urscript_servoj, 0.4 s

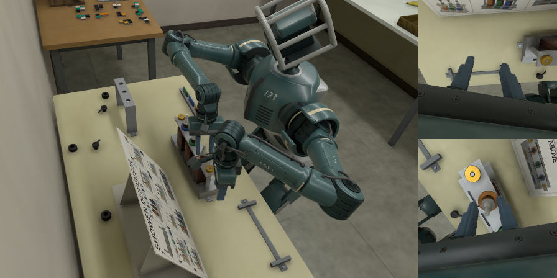R joints 107 8 -90 102 -77 78 19, 356 86 172, 5 19 -98, 97 -26 0, 33. L joints 118 63 -96 109 109 -103 31, 400 291 231, 0 -1 -100, -30 -95 0, 44. Torso joints 292. Base. Camera 724 798 995, -34 -64 -69, -92 39 9
servoj([1.8691, 0.1476, -1.5775, 1.7882, -1.3411, 1.3546, 0.3366]) # right
rq_move(179) # right
servoj([2.0638, 1.0928, -1.6735, 1.9057, 1.9019, -1.8060, 0.5397]) # left
rq_move(154) # left
set_torso([0.292])
set_base([0.000, 0.000, 0.0000])

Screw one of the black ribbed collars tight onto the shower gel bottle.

rq_move(141) # right
